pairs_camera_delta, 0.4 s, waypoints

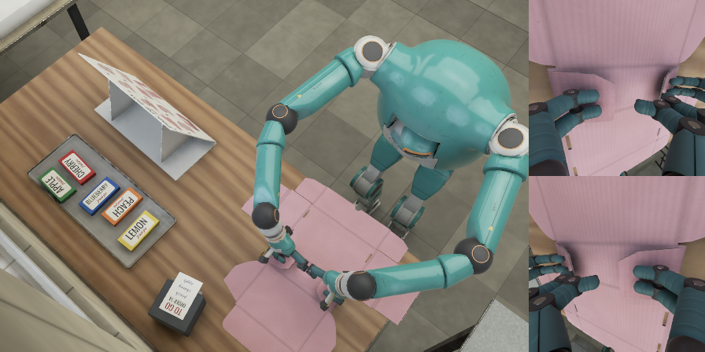R 85 259 1492, 35 65 67, -70 -30 65, 42, tips 0 -31 129, 12 28 131, -12 29 131. L 161 311 1465, -34 16 93, -70 -70 -13, 42, tips 0 31 129, 12 -29 130, -12 -27 131. Base. Camera 1479, -1 -45 -89

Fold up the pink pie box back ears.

R: position x=-5 y=-9 z=-7 rotation rx=+3.6 ry=-3.7 rz=+2.3 grip=+4 thumb thumb_x=+0 thumb_y=-2 thumb_z=+0 index index_x=+0 index_y=+4 index_z=+0 middle middle_x=+0 middle_y=+0 middle_z=+0 | L: position x=+5 y=+0 z=-11 rotation rx=-3.6 ry=+3.6 rz=-1.9 grip=+2 thumb thumb_x=+0 thumb_y=+1 thumb_z=+0 index index_x=+0 index_y=+0 index_z=+0 middle middle_x=+0 middle_y=-6 middle_z=+0 | base forward=+1 left=+0 turn_left=+0.0
